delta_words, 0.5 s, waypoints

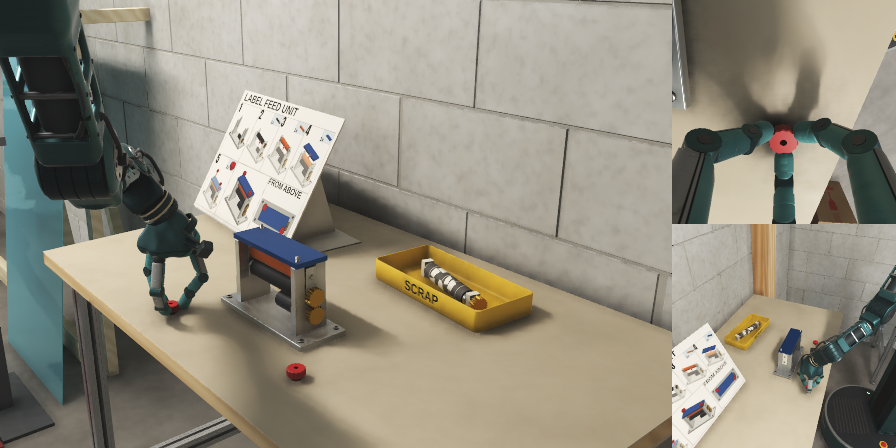R -276 533 1122, -5 100 -1, -94 -5 -33, 22, tips 0 -20 151, 16 9 151, -16 9 151. Base. Camera 552, 0 33 94, 100 0 0

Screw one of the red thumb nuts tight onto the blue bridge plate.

R right 101 up 151 away 48 ccw 31 close 15t500506498i491495496m509496496 B500500500
